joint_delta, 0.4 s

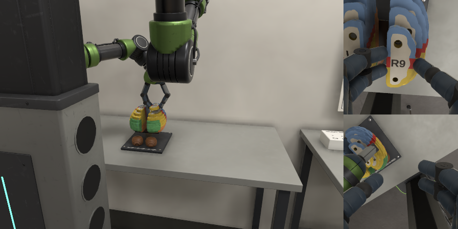R joints 3 -1 128 36 -103 133, 444 -178 337, 0 0 -100, -51 -86 0, 41, tips 0 -30 145, 12 29 147, -12 28 147. L joints -30 12 82 35 -75 116, 481 -78 165, -1 1 -100, -1 -100 -1, 29, tips 0 23 145, 12 -23 146, -12 -23 146. Torso joints 818. Base. Camera -469 -344 452, 93 19 -32, 20 -98 0

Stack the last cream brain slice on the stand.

R500500500500500500499t500500500i500500500m500500500 L502500492503506494485t500488497i500510497m500510497 B500500500
